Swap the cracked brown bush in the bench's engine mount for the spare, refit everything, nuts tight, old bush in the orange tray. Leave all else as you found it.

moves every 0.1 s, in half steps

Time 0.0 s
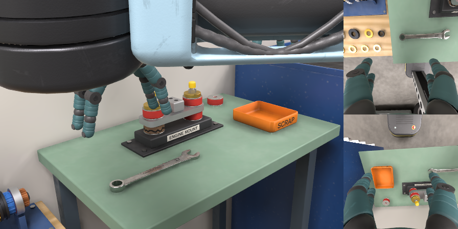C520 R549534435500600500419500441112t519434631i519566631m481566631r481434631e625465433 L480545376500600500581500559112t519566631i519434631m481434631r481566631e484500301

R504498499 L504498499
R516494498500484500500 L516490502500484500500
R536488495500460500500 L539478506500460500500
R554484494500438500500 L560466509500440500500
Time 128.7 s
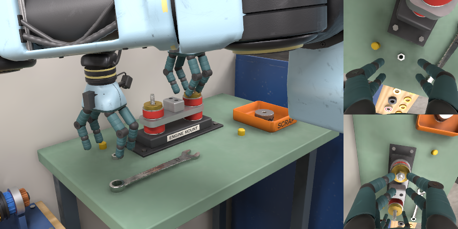C520 R508558453500600500581500441021t518481631i519519631m481519631r481482631e582487463 L464576416500600501587500450066t518542630i519459631m481459631r481541631e452509341

R523498491500362500500e516512510
R523498495500360500500e518510510
R524498500500360500500e522510511
R525500504500360500500e518510510
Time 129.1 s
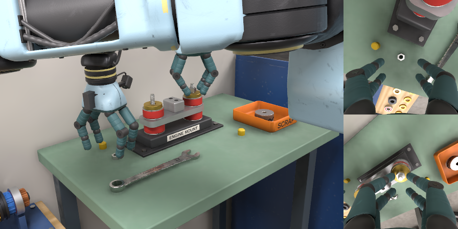C520 R511558453500600500597500524021t518481631i519519631m481519631r481482631e585489465 L465576416500600501587500450066t518542630i519459631m481459631r481541631e452509341

R524500509500360500500
R520500511500360500500
R516498516500360500500
R513500518500362500500
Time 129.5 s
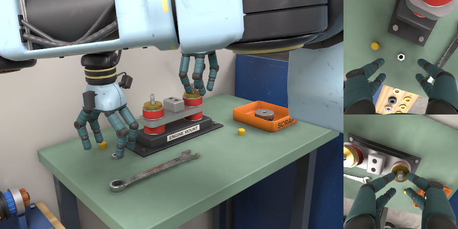C520 R515558455500600500544500590021t518481631i519519631m481519631r481482631e589491467 L465576416500600501587500450066t518542630i519459631m481459631r481541631e452509341

R507500521500362500500
R503500520500360500500e502508502
R499498520500360500500e494504499
R493498519500360500500
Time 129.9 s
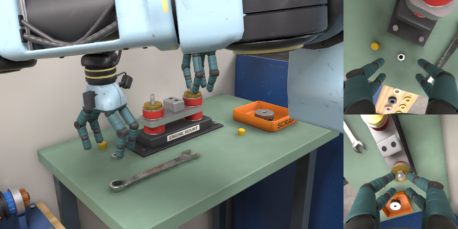C520 R515558459500600500460500592021t518481631i519519631m481519631r481482631e590493468 L465576416500600501587500450066t518542630i519459631m481459631r481541631e452509341

R490498518502368500500
R493500509502408500500
hold
hold
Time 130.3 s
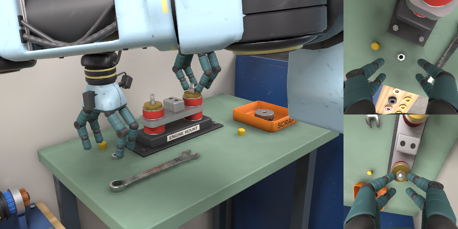C520 R513558461500600500420500560021t518481631i519519631m481519631r481482631e589494467 L465576416500600501587500450066t518542630i519459631m481459631r481541631e452509341

R502498500
hold
R502498500500500500500t500506500i500496500m500495500r500505500
R500500500498494500500
R500500500498490500500t500506500i500496500m500495500r500505500
